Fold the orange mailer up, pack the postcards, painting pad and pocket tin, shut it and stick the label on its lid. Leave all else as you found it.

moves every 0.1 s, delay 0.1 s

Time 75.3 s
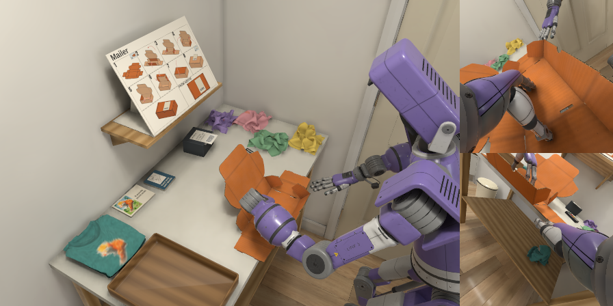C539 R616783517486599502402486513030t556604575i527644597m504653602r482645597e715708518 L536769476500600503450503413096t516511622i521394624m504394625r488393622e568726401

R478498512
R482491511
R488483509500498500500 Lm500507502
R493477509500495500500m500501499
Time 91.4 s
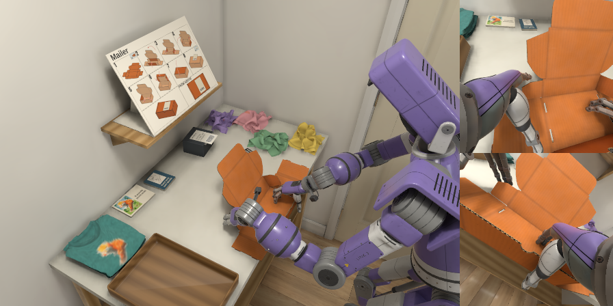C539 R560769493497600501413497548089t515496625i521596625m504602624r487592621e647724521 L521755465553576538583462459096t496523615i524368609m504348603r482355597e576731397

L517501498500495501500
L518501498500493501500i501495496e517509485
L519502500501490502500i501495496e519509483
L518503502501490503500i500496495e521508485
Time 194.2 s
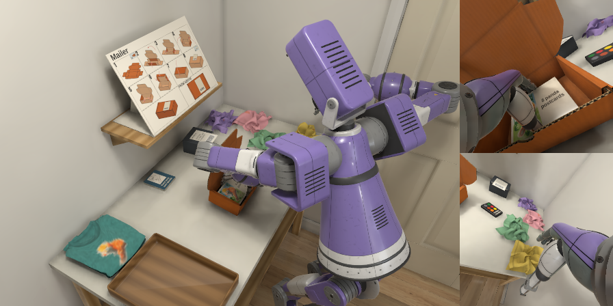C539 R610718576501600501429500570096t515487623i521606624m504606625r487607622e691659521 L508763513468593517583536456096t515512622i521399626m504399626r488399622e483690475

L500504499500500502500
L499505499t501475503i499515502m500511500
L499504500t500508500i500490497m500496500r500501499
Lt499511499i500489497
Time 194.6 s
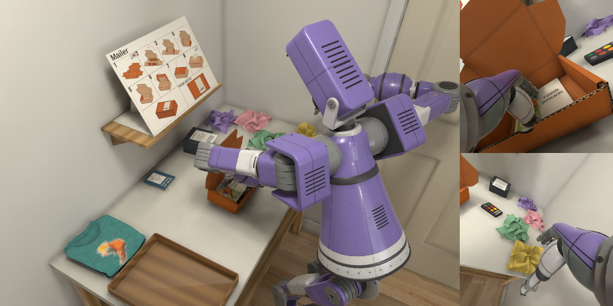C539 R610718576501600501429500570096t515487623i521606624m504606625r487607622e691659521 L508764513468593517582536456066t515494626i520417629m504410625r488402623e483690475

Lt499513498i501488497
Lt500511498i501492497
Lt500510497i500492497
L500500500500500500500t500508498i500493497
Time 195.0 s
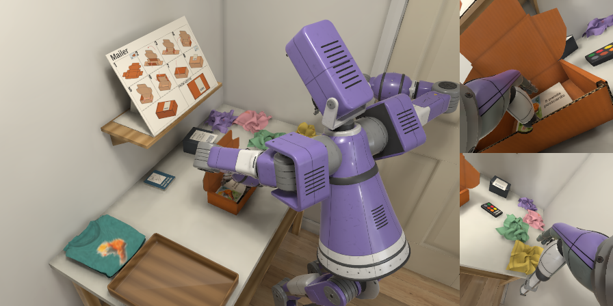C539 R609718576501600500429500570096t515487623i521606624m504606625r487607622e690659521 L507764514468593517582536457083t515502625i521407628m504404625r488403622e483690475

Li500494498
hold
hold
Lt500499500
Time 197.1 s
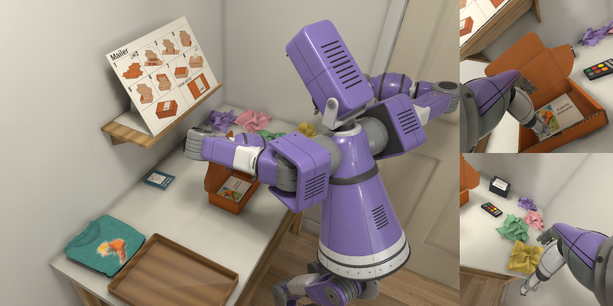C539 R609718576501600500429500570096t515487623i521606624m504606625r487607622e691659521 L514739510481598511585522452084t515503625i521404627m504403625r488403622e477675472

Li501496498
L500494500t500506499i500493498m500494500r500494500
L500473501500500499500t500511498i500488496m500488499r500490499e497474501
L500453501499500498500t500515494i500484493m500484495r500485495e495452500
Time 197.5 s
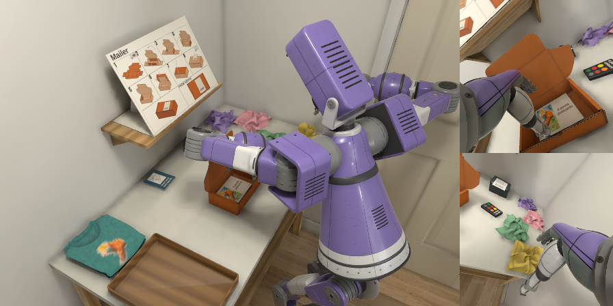C539 R609718576501600500429500570096t515487623i521606624m504606625r487607622e691659521 L514737510482598510585521452091t515506624i521402627m504400625r488399622e476674472

L501444501498501497500t500514493i500484492m500486494r500488495e495449494
L499445501498500497500t500509495r500491496e494459487
L494449501498500497500e493465480
L486455500498500497500
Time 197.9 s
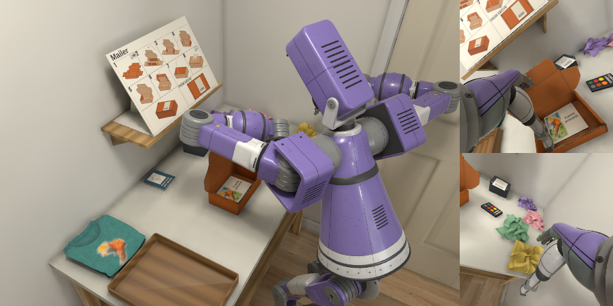C539 R610718576501600500429500570096t515487623i521606624m504606625r487607622e691659521 L514715510486599509586517451096t515523618i521386619m504384620r488384617e475656470

L473469499
L460480498499500498500t500500499
L450489497499500498500t500499500
L445494495499500499500
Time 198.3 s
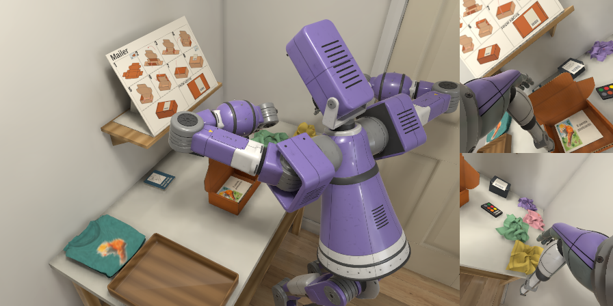C539 R610718576501600500429500570096t515487623i521606624m504606625r487607622e691659521 L501703510489599506586512451096t515523617i521385618m504383619r488383616e468648454

L445499491e490509441
L447502485
L449505479501500501500
L452508476501500502500
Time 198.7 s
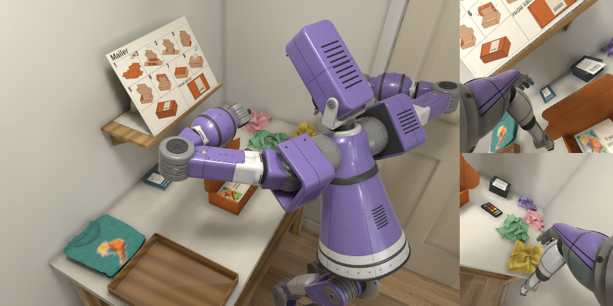C539 R610718576501600500429500570096t515487623i521606624m504606625r487607622e691659521 L479702505490599506586512450096t515522618i521384618m504383619r488383616e464652429

L454514478501500502500
L457520483501499502500
L460528491501498502500
L463534498
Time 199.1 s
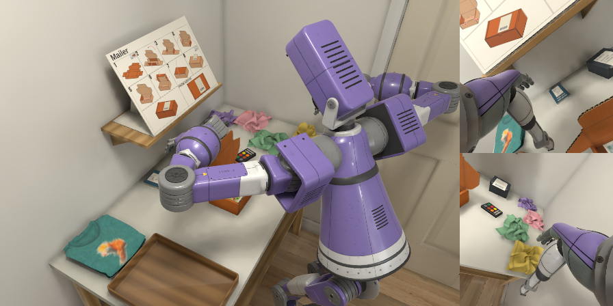C539 R609718576501600501429500570096t515487623i521606624m504606625r487607622e691659521 L460709497488599507586514451096t515522618i521384618m504383619r488383616e466660409

L465541504501498501500
L468544507501498501500e496503511
L469545509501498502500e495503517
L468544509502498502500
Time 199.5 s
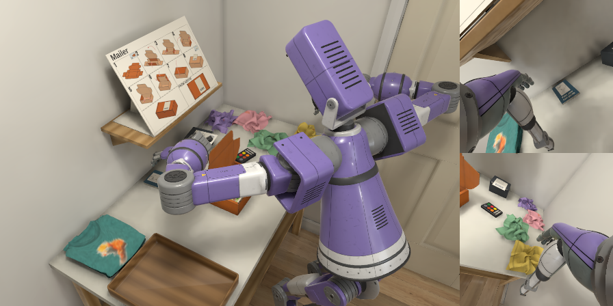C539 R609718576501600500429500570096t515487623i521606624m504606625r487607622e691660521 L445726498486599507587515453096t515522618i521384618m504383619r488383616e466663409

L468546509502498501500
L472540508501498501500
L484524505
hold
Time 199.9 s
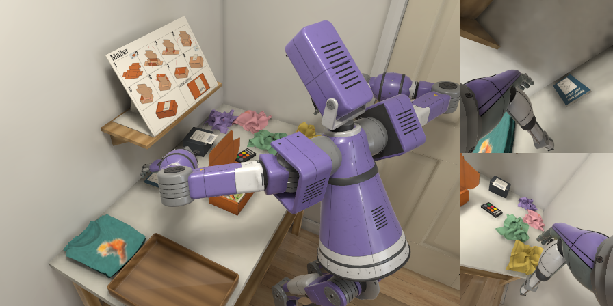C539 R609718576501600501429500570096t515487623i521606624m504606625r487607622e691660521 L432744501484599507588517456096t515522618i521384618m504383619r488383616e464666418

hold
hold
hold
L500500501
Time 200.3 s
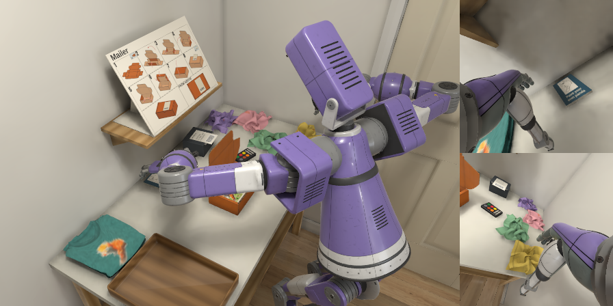C539 R610718576501600501429500570096t515487623i521606624m504606625r487607622e691660521 L432744502484598508588518456096t515522618i521384618m504383619r488383616e464667419

L500500502
L500500502
L500500502
hold
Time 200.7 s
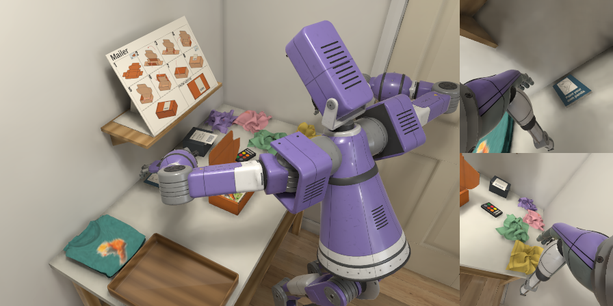C539 R610718576501600500429500570096t515487623i521606624m504606625r487607622e691660521 L432744502484598508588518456096t515522618i521384618m504383619r488383616e464667420

hold
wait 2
Le502510494
Le503516492
Le503516492
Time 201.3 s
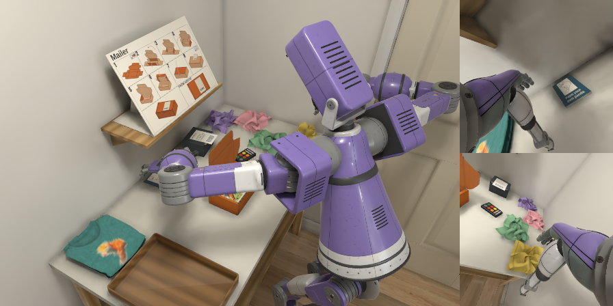C539 R609718576501600500429500570096t515487623i521606624m504606625r487607622e691660521 L432744503484598508588518456096t515522618i521384618m504383619r488383616e464669419

Le502512494
Le502512495
Le503512495
Le503513495
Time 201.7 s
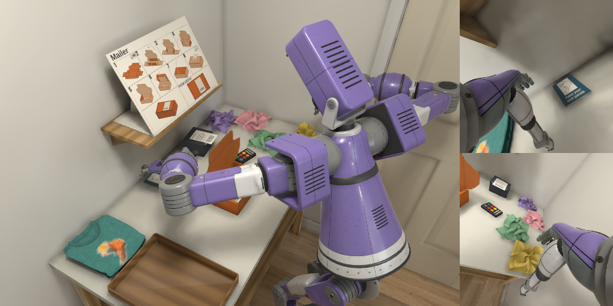C539 R609718576501600500429500570096t515487623i521606624m504606625r487607622e691660521 L432744502484598508588518456096t515522618i521384618m504383619r488383616e465674416

Le504514494
R500501500 Le504515496
Le504513496
Le504514497
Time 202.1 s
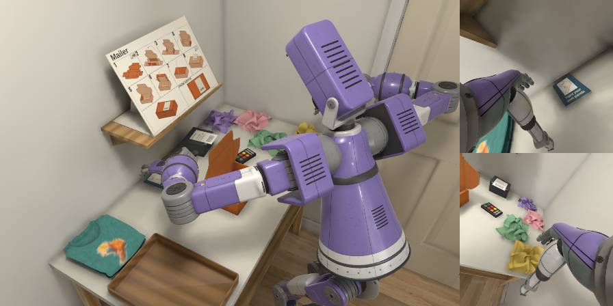C539 R609717576501600501429500570096t515487623i521606624m504606625r487607622e691659521 L432744502484598508588518456096t515522618i521384618m504383619r488383616e467680415

Le505516496
Le506518496
Le507520497
Le509522497
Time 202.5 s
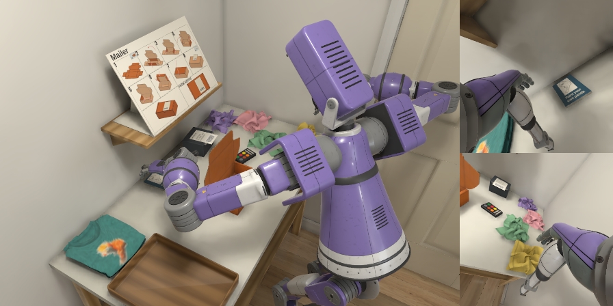C539 R609718576501600500429500570096t515487623i521606624m504606625r487607622e691660521 L432744502484598508588518456096t515522618i521384618m504383619r488383616e469687413

Le510523498
Le511524499
Le513527501
Le515529502
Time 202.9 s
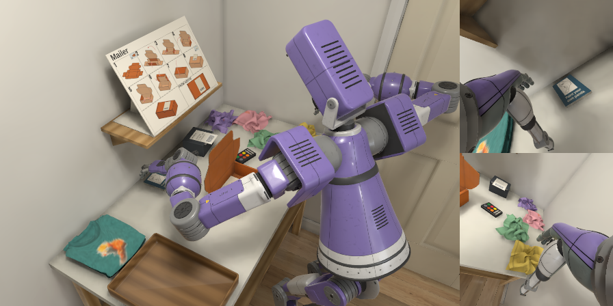C539 R609718576501600500429500570096t515487623i521606624m504606625r487607622e691659521 L432744502484598508588518456096t515522618i521384618m504383619r488383616e473696412

Le512522503
hold
hold
hold
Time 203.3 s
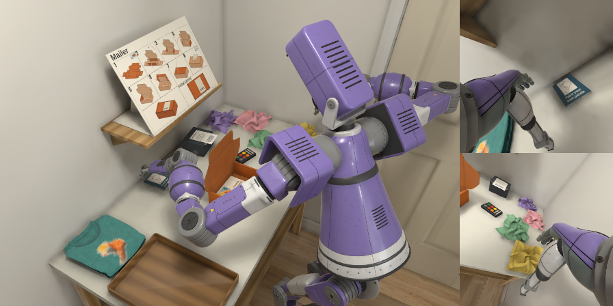C539 R609718576501600500429500570096t515487623i521606624m504606625r487607622e691659521 L432744502484598508588518456096t515522618i521384618m504383619r488383616e477705413

L497508514499500498500
L495516527498500496500
L494520535498499495500
L494519535498499495500
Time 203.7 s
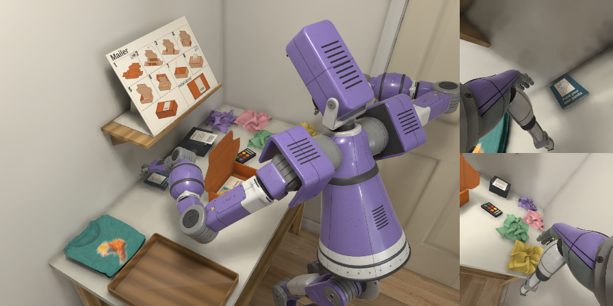C539 R610718576501600501429500570096t515487623i521606624m504606625r487607622e691659521 L431747507487599506589514456096t515522618i521384618m504383619r488383616e478707420

L494519535498500495500
L494519535498500495500
L494519534498499495500
L495518532498499496500
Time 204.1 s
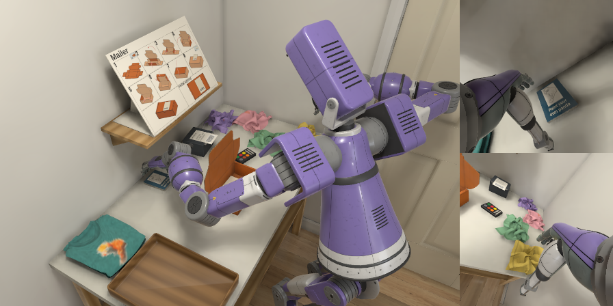C539 R609718576501600501429500570096t515487623i521606624m504606625r487607622e691660521 L429755522495600503590506456096t515522618i521384618m504383619r488383616e480711439

L497511520499500498500
hold
hold
L500500500
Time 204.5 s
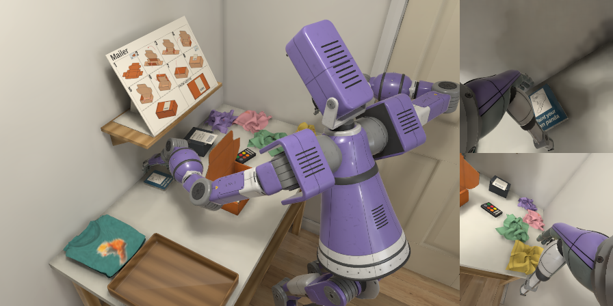C539 R609718576501600500429500570096t515487623i521606624m504606625r487607622e691660521 L428760531499600501590501457096t515522618i521384618m504383619r488383616e482710451

L499502501
L496509502500499500500
L492515502
L493517502
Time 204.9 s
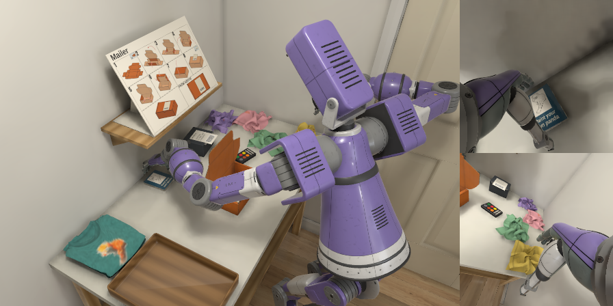C539 R610718576501600501429500570096t515487623i521606624m504606625r487607622e691659521 L427762531499600501590501457096t515522618i521384618m504383619r488383616e483710452

L496515501
L499514500
L500513500
L500509500
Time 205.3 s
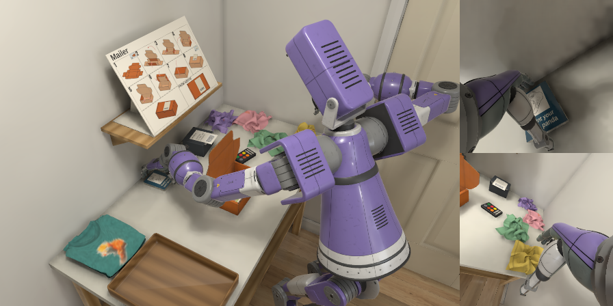C539 R609718576501600500429500570096t515487623i521606624m504606625r487607622e691659521 L425768531499600501590501457096t515522618i521384618m504383619r488383616e484710455

hold
L500500500
hold
hold
hold
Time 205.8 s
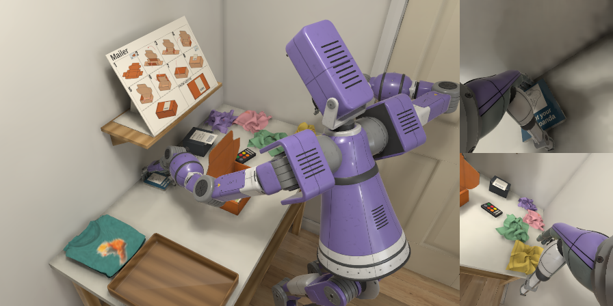C539 R609718576501600500429500570096t515487623i521606624m504606625r487607622e691659521 L425770531499600501590501457096t515522618i521384618m504383619r488383616e485711456

hold
L499500499
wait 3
Lt500495503i500505503m500506503r500507504
Lt500489506i500510506m500511506r500513505
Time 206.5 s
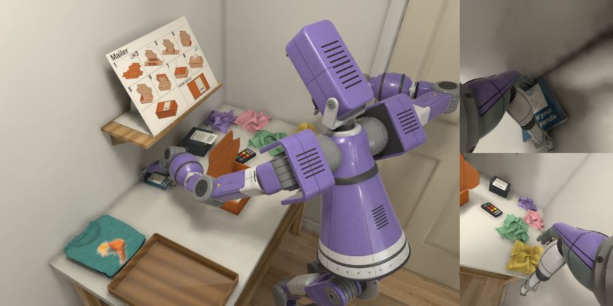C539 R609718576501600500429500570096t515487623i521606624m504606625r487607622e691659521 L425770531499600501590501457096t515522618i521385618m504383619r488383616e485711455

Li500511506m500512505r500513504
Lt500490504i500512504m500513503r500510502
Li500502501m500501500r500502501
Lt500479505i500506502m500501500
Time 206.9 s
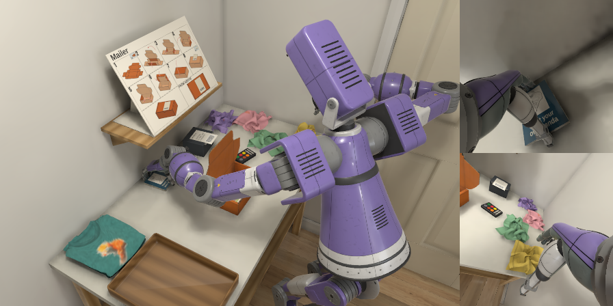C539 R610718576501600501429500570096t515487623i521606624m504606625r487607622e691659521 L424770531498600501590502457096t515517621i521394624m504393624r488395621e485711455

Lt500467506i500513503m500503501r500502501
Lt500467505i500517504m500506501r500507502
Li500519504m500507501r500508502
Lr500504501
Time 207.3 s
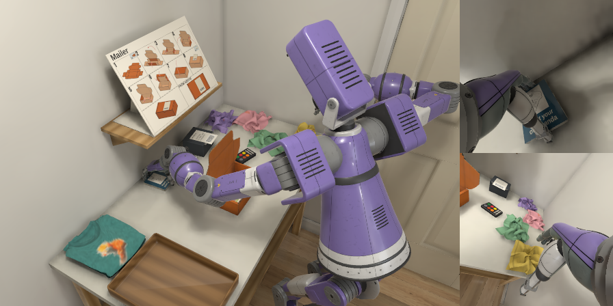C539 R610718576501600500429500570096t515487623i521606624m504606625r487607622e691659521 L425770531499600501590502457096t515513623i521392623m504391623r487393621e485711455

Lr501508502
Li500518505
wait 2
L507490497
L513476494
